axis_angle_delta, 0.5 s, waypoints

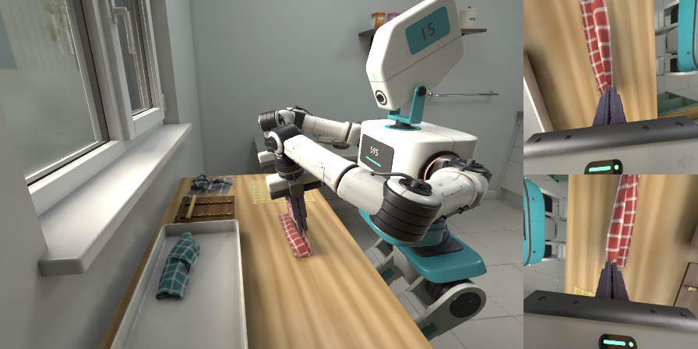R 405 -59 88, -23 8 -97, 97 2 -23, 2. L 402 144 88, -21 -9 -97, -98 -2 22, 2. Base. Camera 561 803 485, -7 -94 -34, -100 8 -1

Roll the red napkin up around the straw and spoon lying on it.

right position: 3.4 0.1 -1.9; rotation: 0.01 1.00 0.00 4.5; gripper: 0.4
left position: 3.4 0.1 -2.0; rotation: 0.07 1.00 0.01 5.1; gripper: 0.3
base: 0.0 0.0 0.0
